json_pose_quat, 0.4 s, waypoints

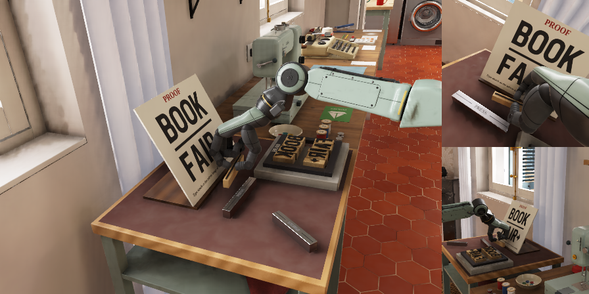R 601 -105 39, 9 21 -97, 98 -19 5, 1, tips 22 40 129, 24 67 131, 8 52 84, -13 48 75. Base. Camera 452 657 484, 20 -88 -44, -98 -19 -6
{"arm": {"position": [0.601, -0.105, 0.039], "rotation": [0.053, -0.763, -0.636, -0.103], "gripper": 0.001, "thumb": [0.022, 0.040, 0.129], "index": [0.024, 0.067, 0.131], "middle": [0.008, 0.052, 0.084], "ring": [-0.013, 0.048, 0.075]}, "base": [0.000, 0.000, 0.000]}

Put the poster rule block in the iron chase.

{"arm": {"position": [0.601, -0.105, 0.073], "rotation": [0.049, -0.763, -0.636, -0.104], "thumb": [0.023, 0.045, 0.127], "index": [0.025, 0.062, 0.129], "middle": [0.008, 0.052, 0.078], "ring": [-0.013, 0.049, 0.070]}, "base": [0.001, 0.000, 0.000]}
